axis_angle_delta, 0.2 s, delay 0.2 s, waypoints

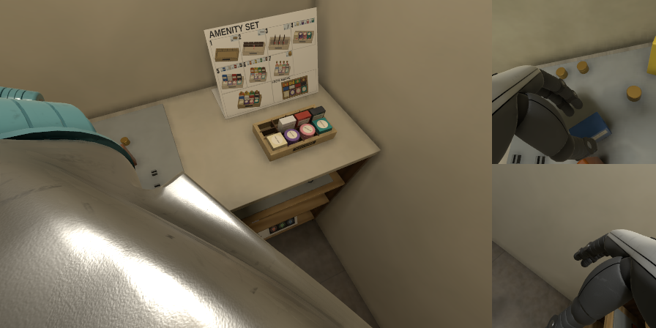R 138 -320 732, 0 0 -100, 88 -48 0, 96, tips 15 -12 123, 21 106 124, 4 106 125. L -19 652 964, 23 23 -95, 97 4 24, 43, tips 15 -18 124, 24 -76 126, 6 -76 126. Base. Head 40 58. Camera 86 45 1469, 40 34 -85, 65 -76 0

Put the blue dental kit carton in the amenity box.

right position: 0.0 0.0 0.0; rotation: -0.40 -0.08 0.91 0.5; thumb: 0.0 0.0 0.0
left position: 0.1 0.0 -0.7; rotation: -0.97 -0.07 -0.25 0.3; gripper: 4.3; thumb: 0.0 0.0 0.0; index: 0.0 0.0 0.0; middle: 0.0 0.0 0.0
base: 0.0 0.0 0.0
head: -0.1 0.0
